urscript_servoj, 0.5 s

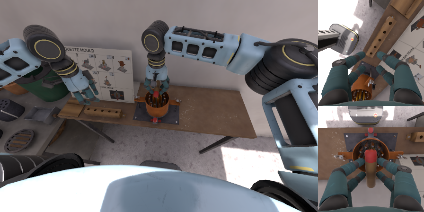R joints 100 5 -93 80 100 -89 -15, 451 59 996, 0 1 -100, -1 100 1, 25, tips 18 -21 130, 19 21 130, -19 21 131, -19 -21 130. L joints 97 86 -86 128 97 -99 -107, 361 327 1007, 0 0 -100, 86 50 0, 24, tips 19 20 131, 19 -20 131, -19 -20 131, -19 20 131. Torso joints 683. Base. Head 7 57. Camera 122 10 1370, 53 6 -84, 12 -99 0
servoj([1.7412, 0.0838, -1.6273, 1.3993, 1.7418, -1.5490, -0.2694]) # right
rq_move(197) # right
set_thumb([0.018, -0.021, 0.130]) # right
set_index([0.019, 0.021, 0.130]) # right
set_middle([-0.019, 0.021, 0.131]) # right
set_ring([-0.019, -0.021, 0.130]) # right
servoj([1.7000, 1.4958, -1.5014, 2.2315, 1.6964, -1.7212, -1.8702]) # left
rq_move(201) # left
set_thumb([0.019, 0.020, 0.131]) # left
set_index([0.019, -0.020, 0.131]) # left
set_middle([-0.019, -0.020, 0.131]) # left
set_ring([-0.019, 0.020, 0.131]) # left
set_torso([0.683])
set_base([0.000, 0.000, 0.0000])
set_head([0.1191, 1.0018])

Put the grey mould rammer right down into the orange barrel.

servoj([1.8235, 0.2053, -1.5355, 1.5386, 1.8121, -1.6536, -0.2304]) # right
rq_move(178) # right
set_thumb([0.019, -0.025, 0.131]) # right
set_index([0.019, 0.025, 0.131]) # right
set_middle([-0.019, 0.025, 0.131]) # right
set_ring([-0.019, -0.025, 0.131]) # right
servoj([1.7006, 1.4947, -1.5008, 2.2327, 1.6970, -1.7221, -1.8678]) # left
rq_move(200) # left
set_thumb([0.019, 0.021, 0.131]) # left
set_middle([-0.019, -0.021, 0.131]) # left
set_base([0.000, 0.000, 0.0001])
